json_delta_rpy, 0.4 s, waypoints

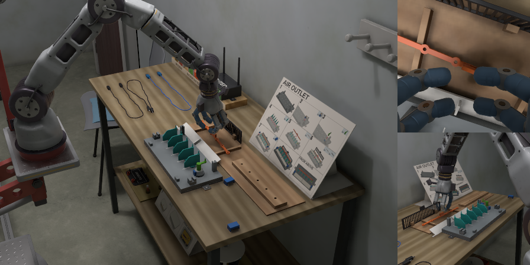R 869 -210 57, 9 11 -99, 34 -94 -7, 22, tips 19 -20 130, 18 18 130, -18 18 131, -18 -18 130. Base. Camera 175 -1574 980, 37 77 -52, 90 -44 -1

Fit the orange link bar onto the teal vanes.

{"arm": {"position": {"x": 8.3, "y": 7.3, "z": 4.7}, "rotation": {"roll": 4.7, "pitch": -11.2, "yaw": 30.7}, "grip": 0.14, "thumb": {"thumb_x": 0.0, "thumb_y": 1.8, "thumb_z": 0.0}, "index": {"index_x": 0.0, "index_y": -2.2, "index_z": -0.5}, "middle": {"middle_x": 0.0, "middle_y": -2.0, "middle_z": -0.5}, "ring": {"ring_x": 0.0, "ring_y": 2.0, "ring_z": -0.5}}, "base": {"forward": 0.0, "left": -0.1, "turn_left": 0.0}}
